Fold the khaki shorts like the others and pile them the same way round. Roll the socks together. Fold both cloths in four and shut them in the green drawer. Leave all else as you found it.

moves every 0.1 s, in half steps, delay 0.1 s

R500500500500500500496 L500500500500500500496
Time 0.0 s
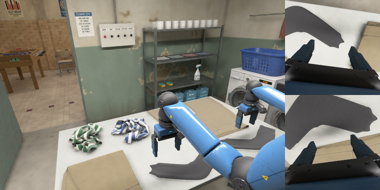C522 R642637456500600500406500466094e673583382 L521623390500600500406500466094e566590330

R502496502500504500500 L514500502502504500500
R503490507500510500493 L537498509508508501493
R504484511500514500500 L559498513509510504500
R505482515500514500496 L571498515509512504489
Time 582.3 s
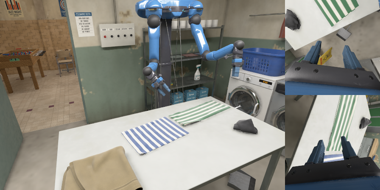C522 R541625553565571471565429472046e522584647 L674597563493597475526526593060e644570645

B523484455
L496500497500500500500 B526481448
B529479443
B531478438
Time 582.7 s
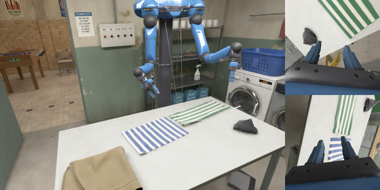C522 R518625544560571462560429462046e513584642 L651598534489597476540526588060e634570622

B532477435
B533475433
L498498502 B534475432
B534475433
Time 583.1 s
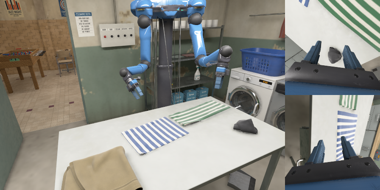C522 R485625539551571451551429451046e501584635 L613598502485597479557526578060e615570592

B532476434
B531477437
B529479441
B527481446
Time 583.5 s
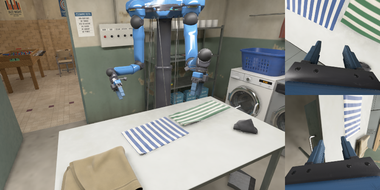C522 R452625540540571442540429442046e487584632 L570598479481597483571526565060e590570566

B524483452
B521485459
B517488467
B513492475
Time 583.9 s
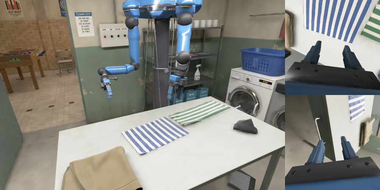C522 R429625546531571437531429437046e476584631 L537598468479597486580525554060e568570551

B508495484
B504498493
hold
hold
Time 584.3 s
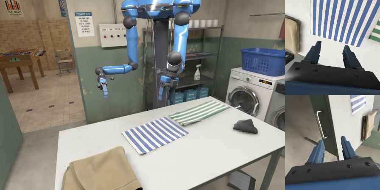C522 R423625548529571435528429435046e472584631 L528598466479597486582525551060e560570546

hold
hold
hold
hold
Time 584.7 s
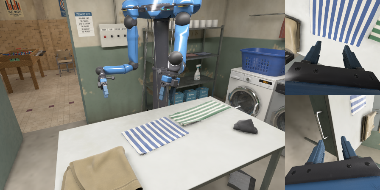C522 R424625548529571435529429435046e473584631 L529598466478597486582526551060e560570546

hold
hold
hold
R500504500 L500504500
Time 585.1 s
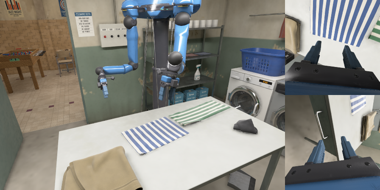C522 R423625548529571435529429435046e472584631 L528598466478597486582526551060e560570546

R500518500e500518500 L500518500e500518500
R500532500e500536500 L500532500e500536500
R500542500e500544500 L500542500e500544500
R500550500e500542500 L500550500e500544502
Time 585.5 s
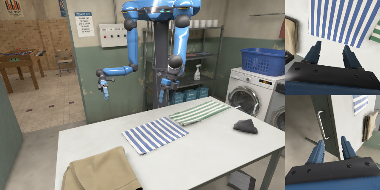C522 R424631548529571435529429435046e473588631 L528603466478597486582526551060e560574546

R500550500e500542500 L500550500e502542502
R500544500e500540500 L500544500e500542502
R500540500e500540500 L500540502e500540500
R500538500e500540500 L500538502e500540500
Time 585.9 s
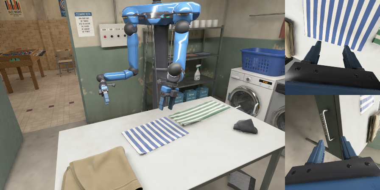C522 R424641548529571435529429435046e472597631 L528614466478597486582526551060e560584546

R500538502e500540500 L500538500e500540500
R500538502e500540500 L500538500e500540500
R500538500e500540500 L500538500e500540500
R500538500e500540500 L500538500e500540500
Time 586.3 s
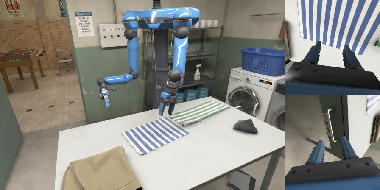C522 R423650548529571435529429435046e473606631 L528623466478597486582526551060e560593546

R500532500e500540500 L500532500e500538498
R500518500e500532500 L500518500e499530496
hold
hold
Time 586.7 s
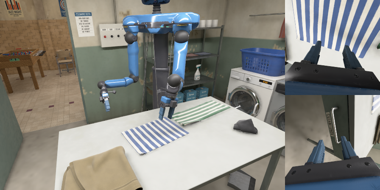C522 R423656548529571435529429435046e472614631 L528628466478597486582526551060e560601546

hold
hold
hold
R504512489498500500497
R509524475498500500495
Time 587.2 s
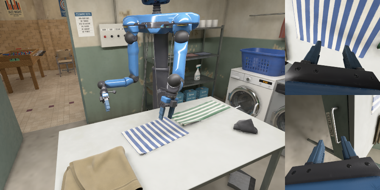C522 R423656548529571435529429435046e472614631 L528628466478597486582526551060e560601546

R510530465498500500500
R511534461
R513540460498500498500
R514540458496500497495
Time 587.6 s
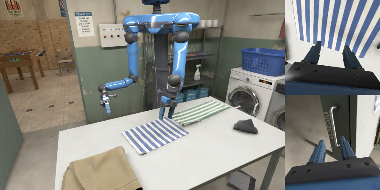C522 R426662540529570434529428436041e470614629 L528628466478597486582526551060e560601546

R513538460
R513534464498500500500
R510528469496500499500
R508520477
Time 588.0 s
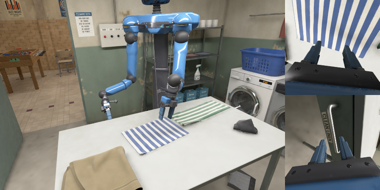C522 R429671531530568433528427438036e466614625 L528628466478597486582526551060e560601546

R504510489
R500502498500502500497
R500500502500502500497
hold
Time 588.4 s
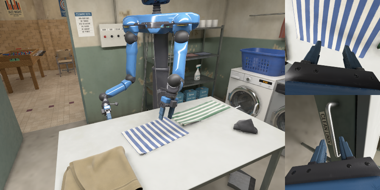C522 R430674528530567432527426439036e465614624 L528628466478597486582526551060e560601546

R500500500500500500497
hold
hold
hold
R505506493
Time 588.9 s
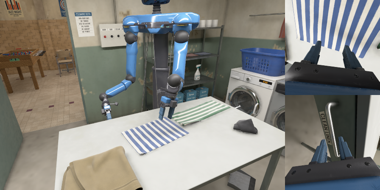C522 R430674528530567432527426439033e465614624 L528628466478597486582526551060e560601546

R509514485
R510518479
R510518477500500500497
R508516479
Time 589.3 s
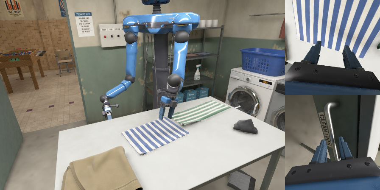C522 R431677524530567432527426438033e464614622 L528628466478597486582526551060e560601546

R507514485
R503506492
hold
hold
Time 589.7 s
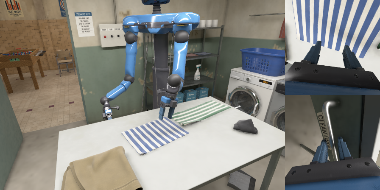C522 R433680522530567432527426438030e463613620 L528628466478597486582526551060e560601546

R500500500500500500484
hold
hold
hold
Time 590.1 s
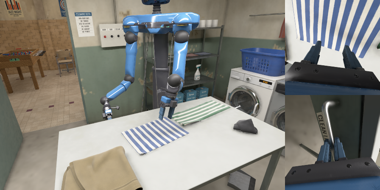C522 R433680522530567432527426439014e463613620 L528628466478597486582526551060e560601546

R500500502500500500486
hold
R500502502500500500500
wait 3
R497502508
R494502513
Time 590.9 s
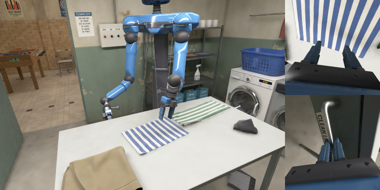C522 R433679521530567432527426439012e463613620 L528628466478597486582526551060e560601546

R493502517
R492502521
R490502523
R489502527
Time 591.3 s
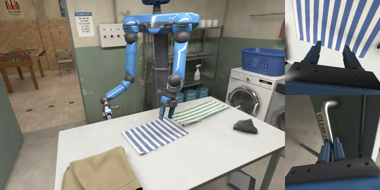C522 R431679524530567432527426439012e463614621 L528628466478597486582526551060e560601546

R486502532
R483502536
R480502541
R479502547
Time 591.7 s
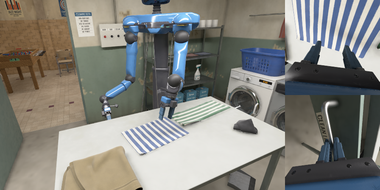C522 R429679531530567432527425439012e465614624 L528628466478597486582526551060e560601546

R477502551
R474502554
R474502556
R473502558
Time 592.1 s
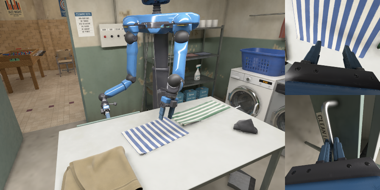C522 R424679541530567432527425439012e467614627 L528628466478597486582526551060e560601546

R471502558
R471502558
R471502558
R471502558
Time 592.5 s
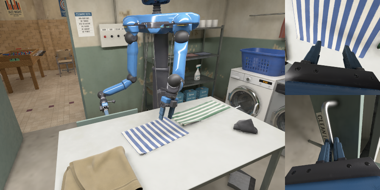C522 R418679554531566432527425439012e468614628 L528628466478597486582526551060e560601546

R472502556
R472502554
R475502550
R475502546
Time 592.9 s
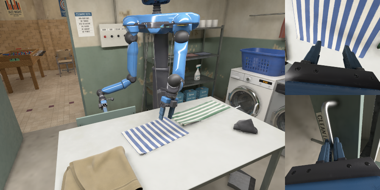C522 R413679567531566432527425439012e467614629 L528628466478597486582526551060e560601546

R478502541
R479502537
R482502531
R486502524
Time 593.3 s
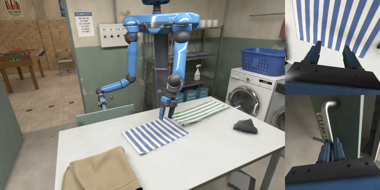C522 R409679576531566432527425439012e465614629 L529628466478597486582526551060e560601546

R490502512
hold
hold
R492502511
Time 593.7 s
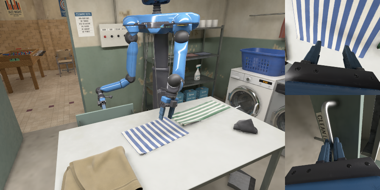C522 R408679579531566432527425439012e464614629 L529628466478597486582526551060e560601546

R488502520
R487502526
R487502530
R486502534
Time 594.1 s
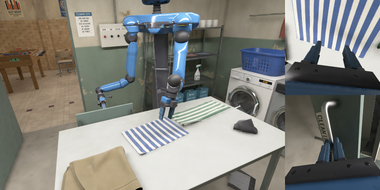C522 R406679582531566432527425439012e463614630 L528628466478597486582526551060e560601546

R485502536
R488502532
R490502531
R493502527
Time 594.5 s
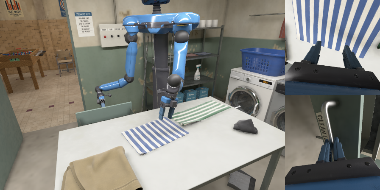C522 R403679589530566432527425439012e461614630 L528628466478597486582526551060e560601546

R496502520
R500502512
hold
hold
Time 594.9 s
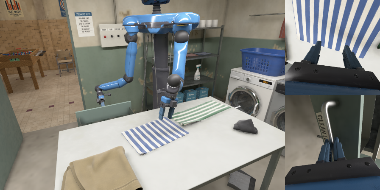C522 R402679593530567432527425439012e459614631 L528628466478597486582526551060e560601546

hold
R500502512
R496502524
R492502531
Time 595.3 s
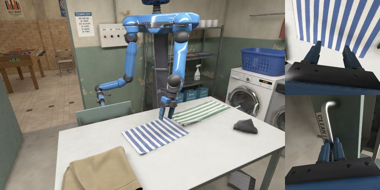C522 R401679594530567432527425439012e459614631 L528628466478597486582526551060e560601546

R490502535
R489502537
R490502535
R493502529
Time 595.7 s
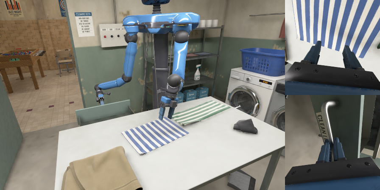C522 R398679601530566432527425439012e456613632 L528628466478597486582526551060e560601546

R496502524
R496502524
hold
hold
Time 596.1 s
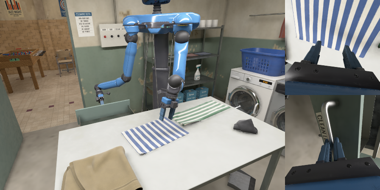C522 R398679601530566431527425440012e454613632 L529629465478597487582526552060e560601546

L499494508
R496502524502500500510
hold
hold
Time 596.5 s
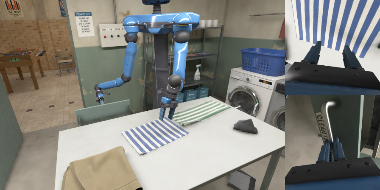C522 R398679601530565431527424440012e454613633 L529629465478597487582526551060e560601546

hold
hold
R496500511
R497502508504500501509
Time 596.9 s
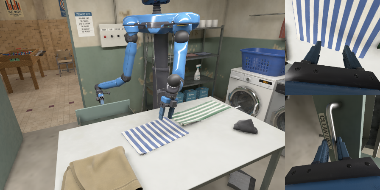C522 R398679604530566431527425440025e454613633 L528628466478597486582526551060e560601546

hold
R497500504
R496492509
R493482517500500500505
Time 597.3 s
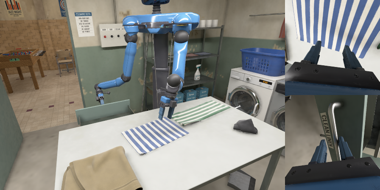C522 R397680605530567432527426439034e454613633 L528628466478597486582526551060e560601546

R489474527
R487470530
R490480521
hold
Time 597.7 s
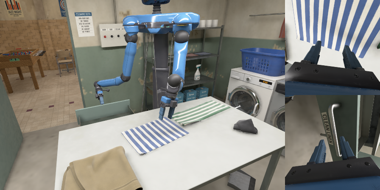C522 R395674611530567432527426439039e452612634 L528628466478597486582526551060e560601546

hold
hold
hold
hold
R493486495498492514503 L500500500
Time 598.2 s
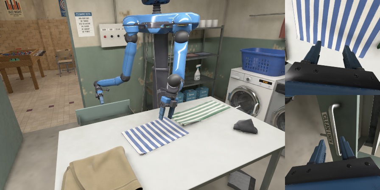C522 R395674611530567432527426439039e452612635 L528628466478597486582526551060e560601546

R486470489497486526504 L500502498500500498500
R482460485497486530500 L501504496
R483456481495486530505 L499506496502500498500
R483454479495484530500 L499506494
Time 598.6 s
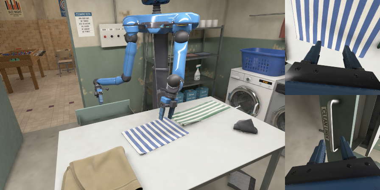C522 R392668609525570433543430443044e455613633 L528629465479597486582525551060e560601545

R485454479497484528500 L499504494500500498503
R494458479497484526500 L501506496500500498500
R502464476500484524505 L499508496500500498504
R512466470504482523500 L499508492502500498500
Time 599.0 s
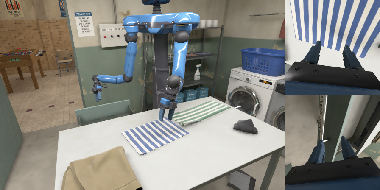C522 R389658604517573434564441451044e458613632 L528630464480597488583523551063e559600544

R523468461507482519500 L499508492503500496500
R531470451507482518500 L500510490
R539472442507482518505 L500510490503500496500
R544472435507482519500 L500512490503500496503
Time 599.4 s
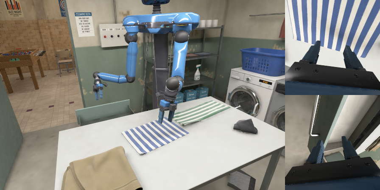C522 R394651595514579440579455458049e465614630 L528632462482598489583521552064e559599542

R549474432507482519500 L498512489501500496500
R551476430507482518500 L500512490501498496500
R551478428507482518505 L500510490503498496500
R551482430507482518500 L498512489503500496500
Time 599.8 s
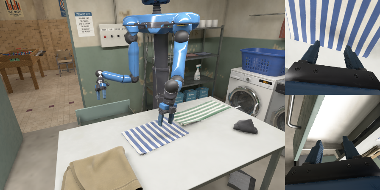C522 R404645580510584447590470468054e474614631 L528635460486598490583517553067e558597540

R550486434507482518500 L498512489503500496503
R550490438507482516500 L500510490
R549492440510482512504 L500510490500500498500
R549494442510482510500 L499510492501500496500
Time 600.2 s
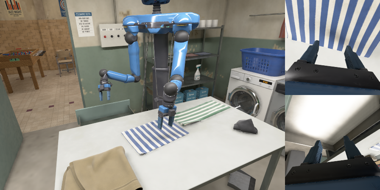C522 R416642565505589454597484479059e477614634 L527638457488599493584514553070e556594537

R551494444509482508500 L497510491
R553496444509482506500 L498510489502500498500
R553496444511482506504 L500510490503500496503
R554496447511482506500 L500508490
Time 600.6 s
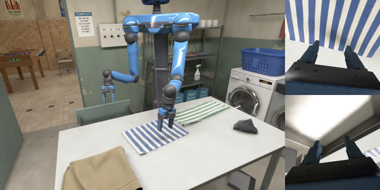C522 R427641552504592462599492492063e473614632 L527641455490599494584512553070e555592535

R556496447511482508500 L497508491500500498504
R556496447511482508500 L499510494503500496500
R556496447509482506504 L499510492
R556496447509482506500 L499508492500500498500
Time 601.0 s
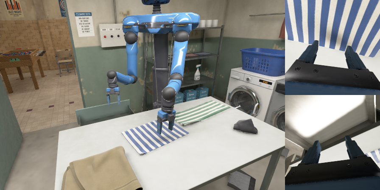C522 R439640540503596471600499505067e469614624 L527643453493600495584509553074e554590532

R558496447511482506500 L499510492503500496500
R558496449511482508500 L499508492
R558498449511482508504 L499506492500500498503
R558498449511482506500 L499508494501500496500
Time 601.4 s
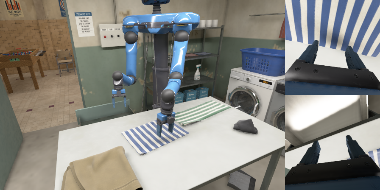C522 R452640528501598480598503519071e468613612 L527645451494600497584506553074e553587530

R558498449509482506500 L499506494
R560502450508484503500 L499506494502500498500
R564506448508486501500 L499508494
R567512445508486501500 L499506494500500498500
